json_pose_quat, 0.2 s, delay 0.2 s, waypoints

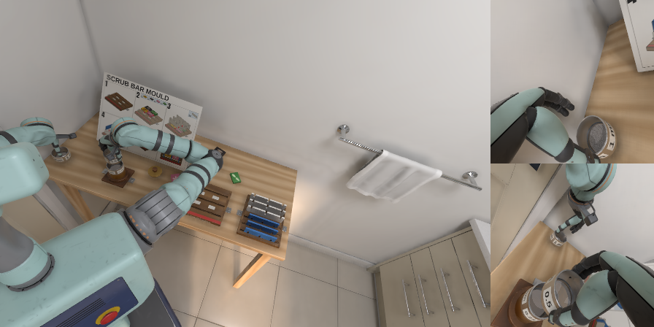R 449 -243 144, 0 0 -100, 94 34 0, 51, tips 12 7 105, 18 70 106, 3 70 105. L 638 -99 75, 0 0 -100, -100 4 0, 70, tips 12 2 105, 18 -81 105, 3 -81 105. Base. Camera -186 -141 893, 36 -53 -77, -62 -75 23
{"right": {"position": [0.449, -0.243, 0.144], "rotation": [0.001, 0.573, 0.820, 0.000], "gripper": 0.051, "thumb": [0.012, 0.007, 0.105], "index": [0.018, 0.070, 0.106], "middle": [0.003, 0.070, 0.105]}, "left": {"position": [0.638, -0.099, 0.075], "rotation": [0.002, -0.694, 0.720, -0.002], "gripper": 0.070, "thumb": [0.012, 0.002, 0.105], "index": [0.018, -0.081, 0.105], "middle": [0.003, -0.081, 0.105]}, "base": [0.000, 0.000, 0.000]}

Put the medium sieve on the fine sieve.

{"right": {"position": [0.451, -0.240, 0.144], "rotation": [-0.002, 0.574, 0.819, 0.003], "gripper": 0.037, "thumb": [0.014, 0.025, 0.103], "index": [0.017, 0.058, 0.104], "middle": [0.003, 0.063, 0.104]}, "left": {"position": [0.637, -0.101, 0.075], "rotation": [0.001, -0.691, 0.723, -0.002], "index": [0.018, -0.080, 0.105]}}
